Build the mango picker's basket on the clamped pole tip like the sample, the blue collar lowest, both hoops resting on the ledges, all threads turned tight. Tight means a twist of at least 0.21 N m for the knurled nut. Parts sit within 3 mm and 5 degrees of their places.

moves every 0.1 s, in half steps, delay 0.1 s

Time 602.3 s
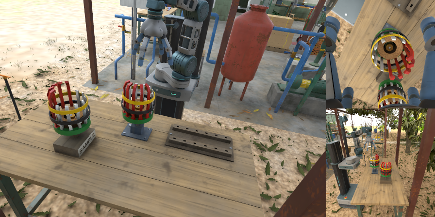C534 R496580471500600500454500411160t500406657i593500658m500593658r407500658e544535521

hold
hold
hold
hold
hold
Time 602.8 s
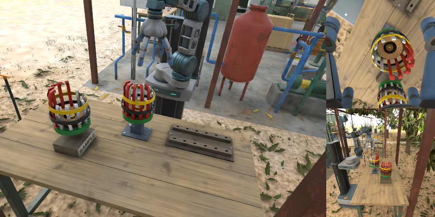C534 R496580471500600500454500411160t500406657i593500658m500593658r407500658e544535521

hold
hold
hold
hold
hold
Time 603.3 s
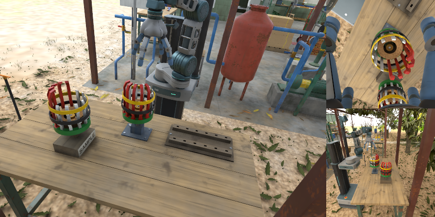C534 R496580471500600500454500411160t500406657i593500658m500593658r407500658e544535521

done
